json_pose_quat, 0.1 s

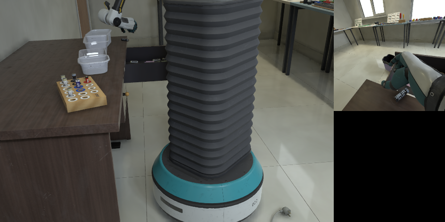R -136 -684 788, -54 -49 -69, -78 60 18, 35, tips 15 12 125, 15 81 125, 7 43 74, -10 40 66, -21 39 60. Base. Camera 1106 797 1141, -65 -63 -42, -68 73 -3
{"arm": {"position": [-0.136, -0.684, 0.788], "rotation": [0.385, 0.434, -0.809, 0.097], "gripper": 0.035, "thumb": [0.015, 0.012, 0.125], "index": [0.015, 0.081, 0.125], "middle": [0.007, 0.043, 0.074], "ring": [-0.010, 0.040, 0.066], "little": [-0.021, 0.039, 0.060]}, "base": [0.000, 0.000, 0.000]}

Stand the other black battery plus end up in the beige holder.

{"arm": {"position": [-0.141, -0.689, 0.786], "rotation": [0.425, 0.517, -0.720, 0.183], "index": [0.015, 0.082, 0.125], "ring": [-0.010, 0.040, 0.065], "little": [-0.022, 0.039, 0.059]}}
